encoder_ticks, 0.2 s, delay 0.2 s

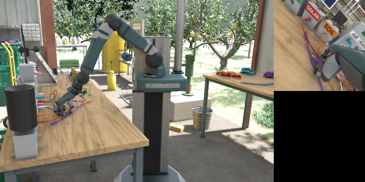R joints 68 44 111 -12 1, 281 -515 -2, 1 0 -100, 36 -93 0, 1, tips 18 37 105, 18 62 106, 7 44 66. Torso joints 657. Base. Camera 1569 -142 482, -97 2 -25, 2 100 1
2826,2544,3314,1911,2057,1,18,37,105,18,62,106,7,44,66,657,0,0,2048

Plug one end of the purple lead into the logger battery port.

2835,2547,3336,1872,2249,0,18,39,104,18,59,106,7,45,63,656,0,0,2048
